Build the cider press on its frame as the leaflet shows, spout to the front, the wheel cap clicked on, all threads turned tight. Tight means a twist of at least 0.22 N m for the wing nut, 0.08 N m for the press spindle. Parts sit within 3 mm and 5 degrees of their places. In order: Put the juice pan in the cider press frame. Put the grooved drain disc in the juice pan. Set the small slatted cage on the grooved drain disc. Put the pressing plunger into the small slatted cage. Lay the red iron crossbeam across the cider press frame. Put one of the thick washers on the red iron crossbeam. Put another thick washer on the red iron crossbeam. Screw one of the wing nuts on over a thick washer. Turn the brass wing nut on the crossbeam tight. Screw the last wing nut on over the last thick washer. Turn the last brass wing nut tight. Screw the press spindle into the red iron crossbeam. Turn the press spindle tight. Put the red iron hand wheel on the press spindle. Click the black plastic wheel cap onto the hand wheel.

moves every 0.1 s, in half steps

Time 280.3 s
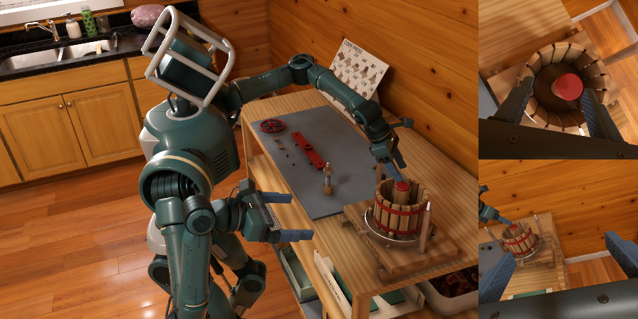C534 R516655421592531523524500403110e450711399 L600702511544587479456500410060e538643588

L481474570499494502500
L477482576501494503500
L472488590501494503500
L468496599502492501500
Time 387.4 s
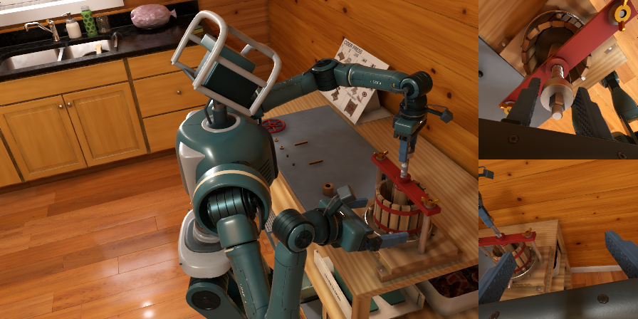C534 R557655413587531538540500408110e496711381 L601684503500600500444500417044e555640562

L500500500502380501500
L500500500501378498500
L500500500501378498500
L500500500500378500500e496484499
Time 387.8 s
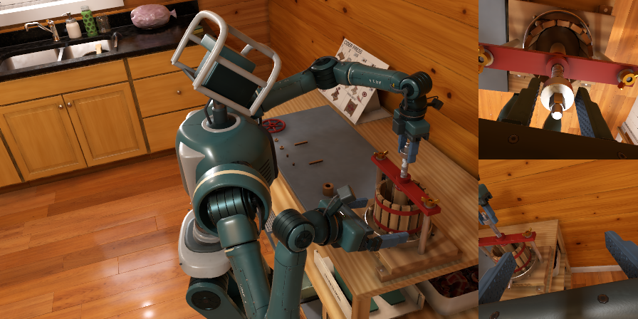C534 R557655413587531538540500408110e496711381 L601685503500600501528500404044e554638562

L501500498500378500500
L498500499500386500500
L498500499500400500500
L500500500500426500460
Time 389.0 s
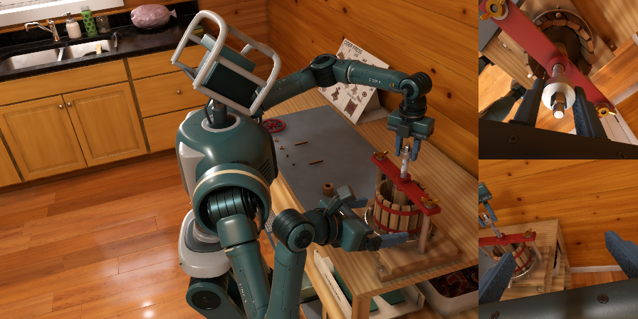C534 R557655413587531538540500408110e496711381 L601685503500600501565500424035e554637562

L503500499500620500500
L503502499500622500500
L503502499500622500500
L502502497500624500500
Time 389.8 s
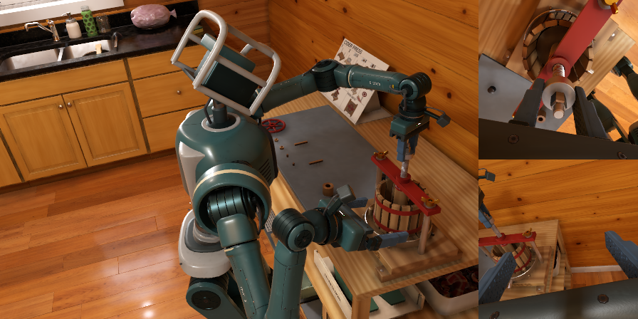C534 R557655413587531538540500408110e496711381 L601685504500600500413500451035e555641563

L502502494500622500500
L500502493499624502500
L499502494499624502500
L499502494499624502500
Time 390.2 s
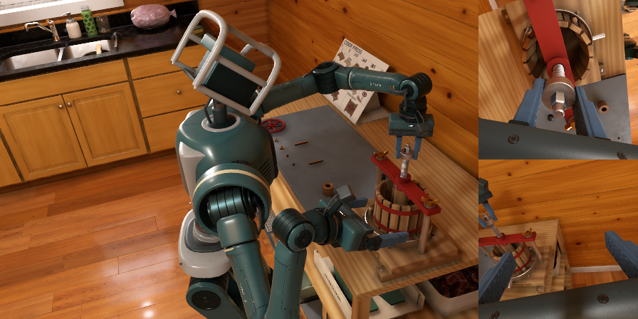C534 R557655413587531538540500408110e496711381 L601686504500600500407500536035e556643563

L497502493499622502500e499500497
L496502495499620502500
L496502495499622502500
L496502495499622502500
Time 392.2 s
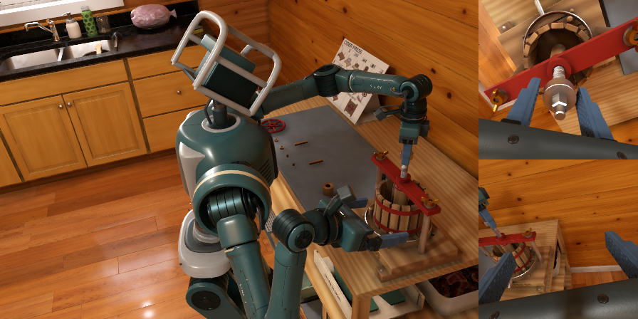C534 R557655413587531538540500408110e496711381 L601686503500600501533499594044e556645562

L499500502500392500500
L499500502500384500500
L500500500500384500500
L500500500500382500500
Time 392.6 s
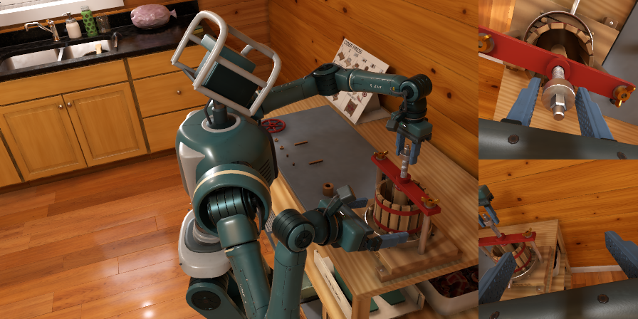C534 R557655413587531538540500408110e496711381 L601686503500600501451499587044e556644562

L500500500500384500500
L500500500500384500500
L500500500500382500500e497488501
L500500500500384500500
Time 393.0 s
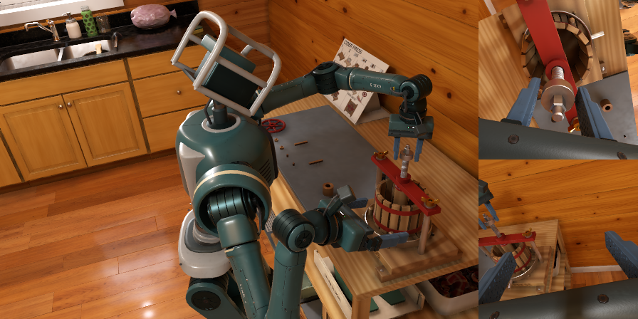C534 R557655413587531538540500408110e496711381 L601686503500600500402500521044e556643562

L500498500500384500500
L500500500500384500500
L500500500500384500500
L500500500500384500500
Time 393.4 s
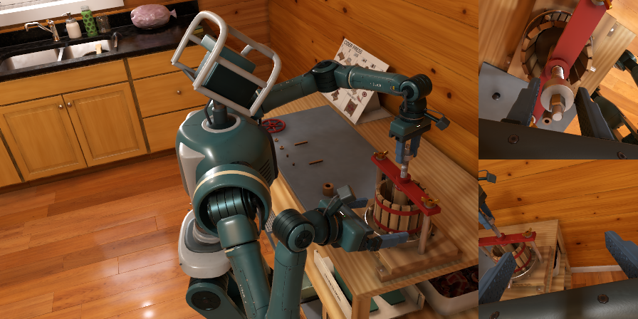C534 R557655413587531538540500408110e496711381 L601686503500600500419500441044e555641563

L500500500500384500500
L500500500502384501500
L500500500502384501500
L500500500500384500500
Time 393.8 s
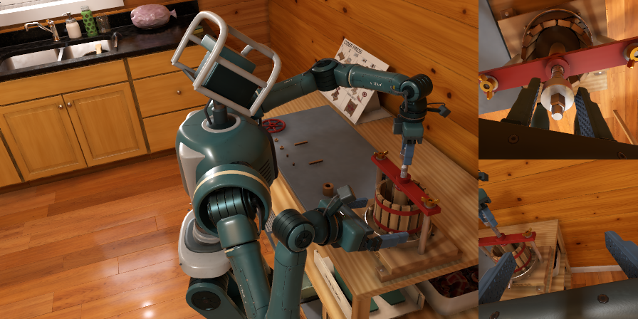C534 R557655413587531538540500408110e496711381 L601686503499600500491500400044e555640562

L500500500501382498500
L500500500500384500500
L499500497500384500500
L500500500500384500500
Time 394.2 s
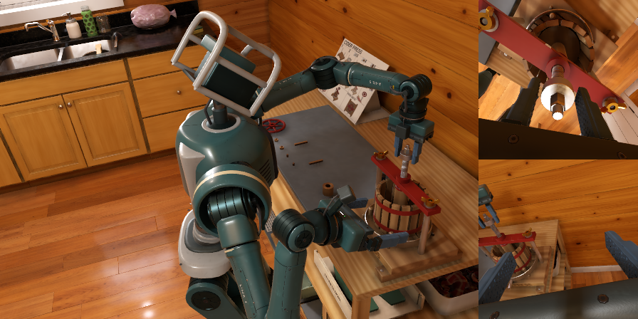C534 R557655413587531538540500408110e496711381 L601686503500600500569500428044e554638563

L500500500502394501500e495484497
L500500500502418501500
L501498498500448500460
L500500500500478500460
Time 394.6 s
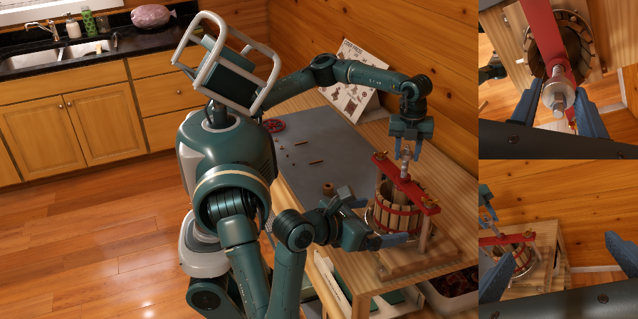C534 R557655413587531538540500408110e496711381 L601686503500600500596501472036e554636562

L499500502500494500461
hold
L500500500500514500500
L500500500500536500500
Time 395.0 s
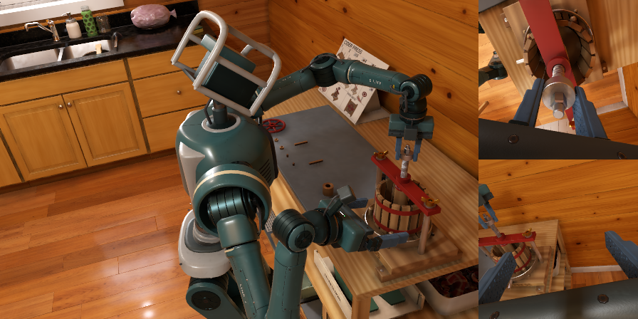C534 R557655413587531538540500408110e496711381 L601686503500600500594501466035e554636562

L500500500500566500500
L500502500500594500500
L502502501500608500500
L502502501500614500500
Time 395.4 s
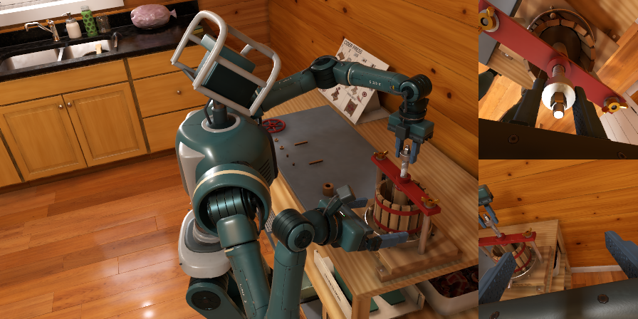C534 R557655413587531538540500408110e496711381 L601686503500600501551501414035e554638562

L502502501500618500500
L503502499500618500500
L503502499500616500500
L502502497499614502500
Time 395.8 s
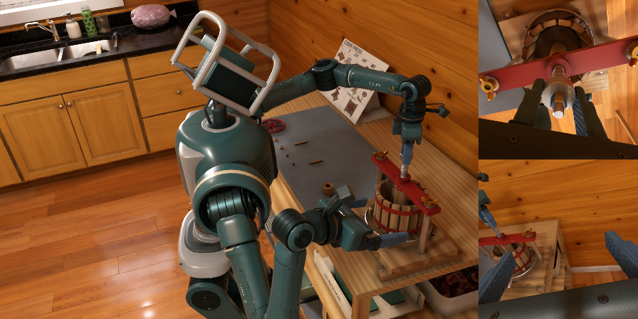C534 R557655413587531538540500408110e496711381 L601687504500600501469501405035e555640563

L502502497499616502500
L502502497497616501500
L502502497497618501500
L501502496497618501500
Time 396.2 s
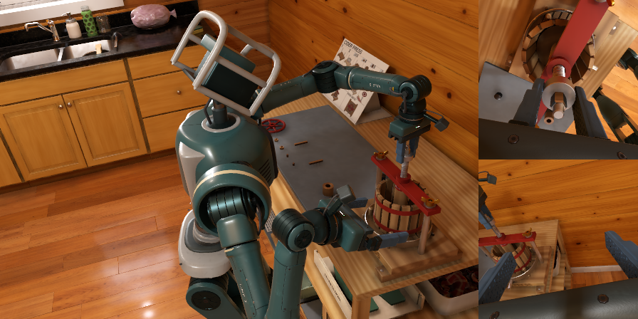C534 R557655413587531538540500408110e496711381 L601687504500600501408501461035e555642563

L501502496497618501500
L499502494499616502500
L499502494499616502500
L499502494499618502500
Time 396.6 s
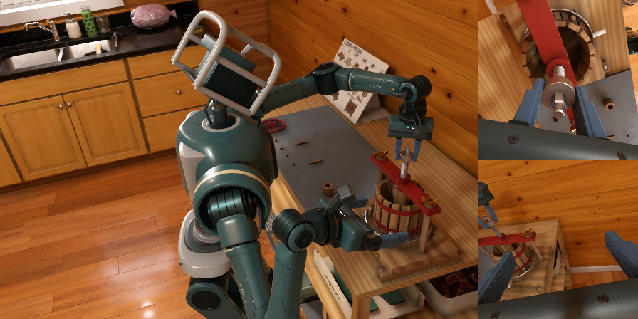C534 R557655413587531538540500408110e496711381 L601687504501600501410500543035e556644563

L497502493499618502500
L496502495501616503500e499500497
L496502495501616503500
L495502497501618503500
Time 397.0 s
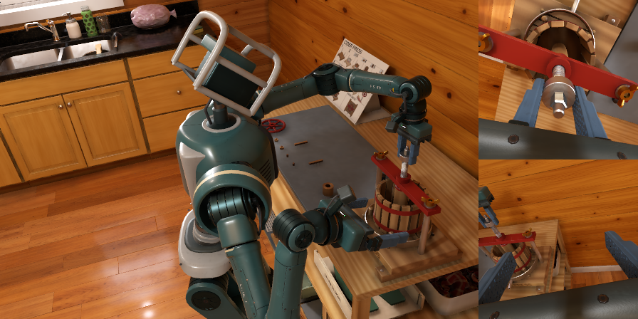C534 R557655413587531538540500408110e496711381 L602687504501600500473500596035e556645563

L495502497501618503500
L495502497501616503500
L496502499501604503500
L496500499502582501500
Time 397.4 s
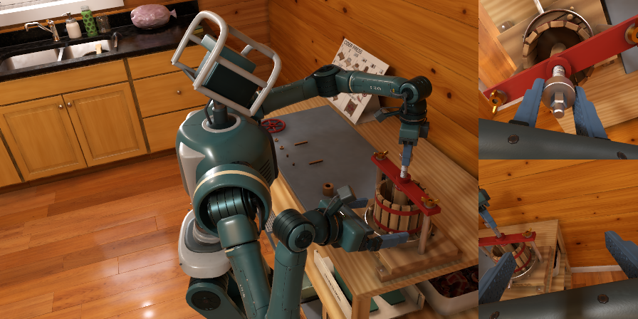C534 R557655413587531538540500408110e496711381 L601688503500600500548500588036e556646563

L496500499502554501500
hold
hold
L498500499500502500500
hold
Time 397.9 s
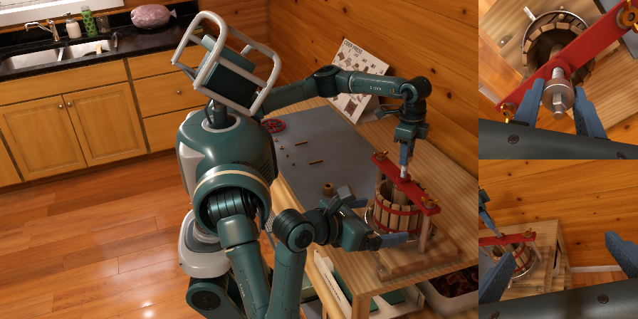C534 R557655413587531538540500408110e496711381 L601688503500600500562500579035e556646563

L498500499500502500513
hold
hold
hold
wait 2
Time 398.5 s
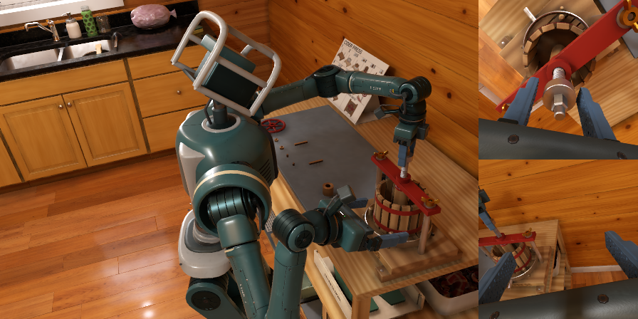C534 R557655413587531538540500408110e496711381 L601688503500600500562500578048e556646563

L500478500
L500456500500500500471
L498440503500498500500
L494442513501492503500
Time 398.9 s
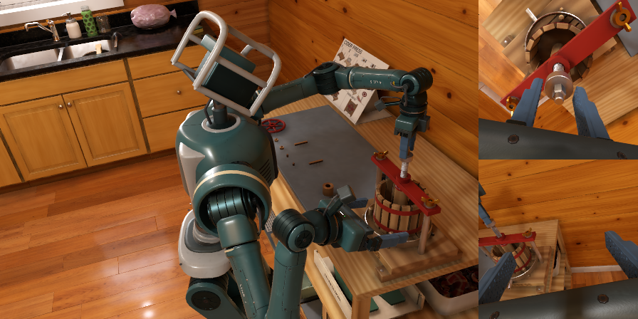C534 R557655413587531538540500408110e496711381 L601680504500600501562500578034e556642562

L479456544501474503500e484466540
L463476574502456504500e474468580
L457492591502446504500e474490594
L458500585501446506500e475508585
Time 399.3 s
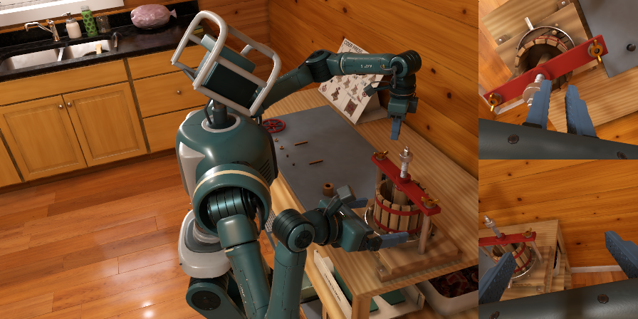C534 R557655413587531538540500408110e496711381 L594674517498600501538500592019e551637574

L464506577501446506500e474512577
L465508573503448507500
L465512575500444507500
L464516577500438507500
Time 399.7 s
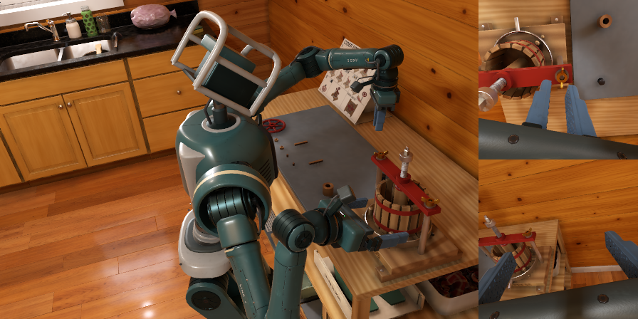C534 R557655413587531538540500408110e496711381 L587675533494600500500500600019e545640590

L466522578500434507500
L466524574500436507500
L468524571497436508500
L468524571495434507500
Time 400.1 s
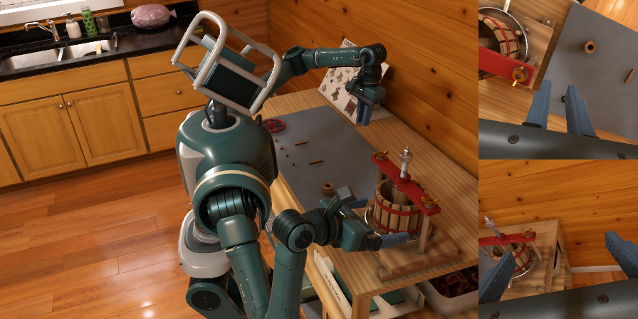C534 R557655413587531538540500408110e496711381 L580680549490599495453500588019e535644605

L471526567497436505500
L473528564497436505500e440516551
L474528562497434505500e434516550
L475526561495436504500
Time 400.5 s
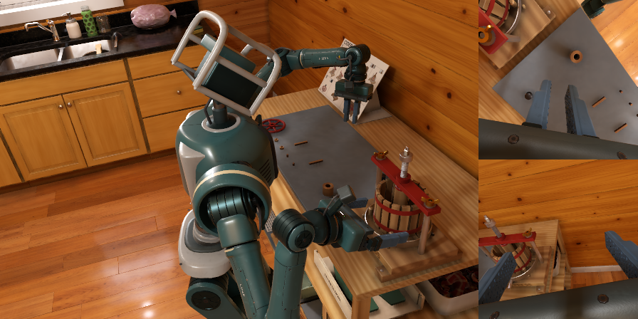C534 R557655413587531538540500408110e496711381 L574685563491599487418500557019e522648617

L476528563495434504500
L477528562493434503500
L478530560494434501500
L478528557494436501500
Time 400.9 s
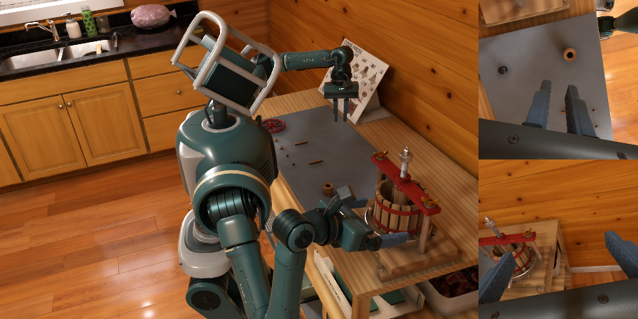C534 R557655413587531538540500408110e496711381 L569691576498598480401500512019e507654625

L478530560494436501500
L479528559493436500500
L479528559494436498500
L481528560495436497500
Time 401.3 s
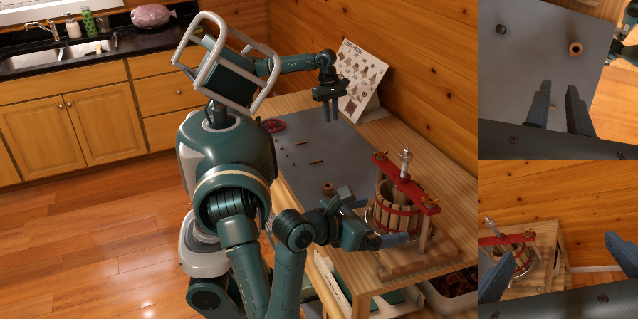C534 R557655413587531538540500408110e496711381 L564697588508597477406500465019e490658629

L480530561495436497500
L480530561495436497500
L480528561497434498500
L479528563497434498500e436516495
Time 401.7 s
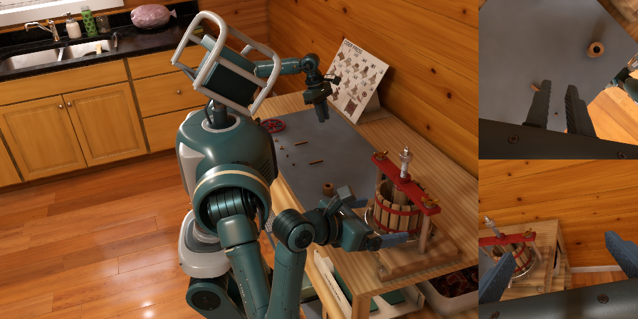C534 R557655413587531538540500408110e496711381 L560704601521596481433500425019e475661629

L477528562496436495500e436520490
L479530563497436493500
L477530565499434494500
L475532565498434496500
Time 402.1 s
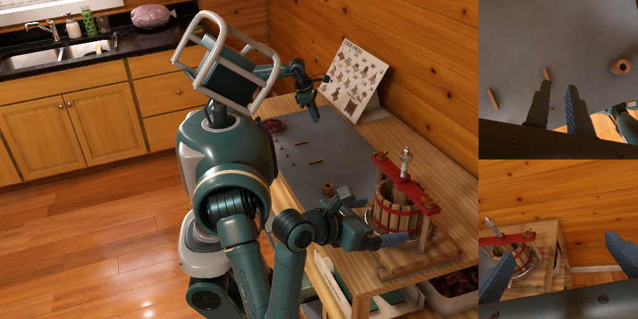C534 R557655413587531538540500408110e496711381 L555710615532594492475500403019e462664627

L475528568499436494500
L474530570502434494500e460506487
L472530568502434494500e465510488
L470530569502436494500
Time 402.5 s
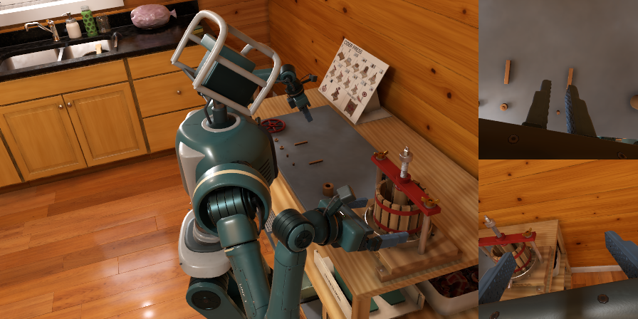C534 R557655413587531538540500408110e496711381 L550716629536593508523500403019e454665625

L467530572502436497500
L467530572503434495500
L466532574505434496500e491506496
L465532573505436496500
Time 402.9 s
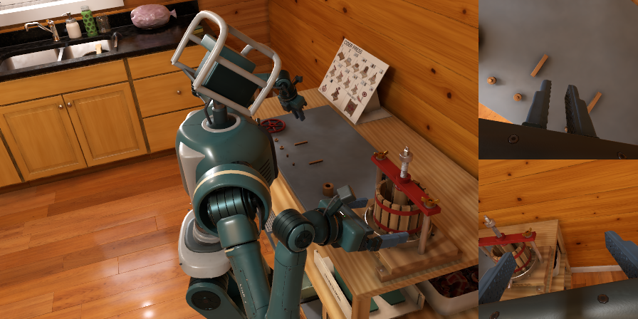C534 R557655413587531538540500408110e496711381 L543723645531591527565500424019e450665623

L465528568505442496500
L465530566504444498500
L462532569504442498500
L458536575506438499500e522506508
